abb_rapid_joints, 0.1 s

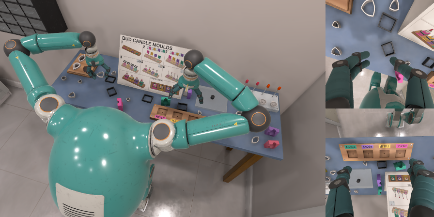R joints 130 103 -68 133 124 -101 -27, 333 -279 211, 0 0 -100, 0 100 0, 126, tips 0 -75 146, 12 74 147, -12 74 147. L joints 123 83 -77 123 -71 90 -5, 425 210 134, 0 -1 -100, 29 -96 1, 45, tips 0 32 146, 12 -31 146, -12 -31 147. Torso joints 366. Base. Camera -223 -282 929, 55 11 -83, 24 -97 3
T_ROB_R: MoveAbsJ [129.8,103.4,-67.5,133.3,123.8,-100.7,-26.8], vmax, fine, tool0;
T_ROB_R: g_MoveTo 126.1;
T_ROB_R: Set_thumb [0.0,-74.9,145.6];
T_ROB_R: Set_index [11.5,73.6,146.7];
T_ROB_R: Set_middle [-11.5,73.6,146.7];
T_ROB_L: MoveAbsJ [123.2,82.9,-77.1,122.8,-71.4,89.7,-5.4], vmax, fine, tool0;
T_ROB_L: g_MoveTo 45.3;
T_ROB_L: Set_thumb [0.0,31.8,145.6];
T_ROB_L: Set_index [11.5,-30.5,146.4];
T_ROB_L: Set_middle [-11.5,-30.6,146.6];
Set_torso [365.7];
Set_base [0.0,0.0,0.0];

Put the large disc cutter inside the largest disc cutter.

T_ROB_R: MoveAbsJ [129.6,103.6,-67.6,133.1,123.7,-100.6,-27.2], vmax, fine, tool0;
T_ROB_L: MoveAbsJ [123.3,82.6,-77.1,122.6,-71.4,89.8,-5.3], vmax, fine, tool0;
T_ROB_L: g_MoveTo 45.2;
T_ROB_L: Set_thumb [0.0,31.9,145.5];
T_ROB_L: Set_index [11.5,-30.3,146.4];
T_ROB_L: Set_middle [-11.5,-30.7,146.5];
Set_base [6.5,-19.8,-3.4];
